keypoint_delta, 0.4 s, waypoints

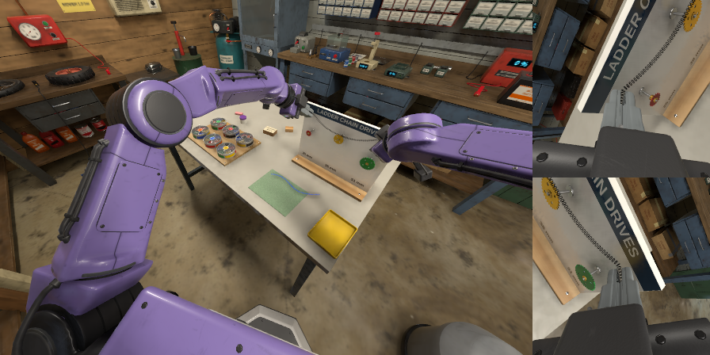R 346 320 424, 35 59 72, 65 -71 27, 4. L 153 320 608, 70 59 39, -23 71 -66, 4. Base. Camera 1394, 0 74 67, 100 0 0

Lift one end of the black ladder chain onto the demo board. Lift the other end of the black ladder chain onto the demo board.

R461587537475480524481484518 L537587464528476478522486476 B500500500
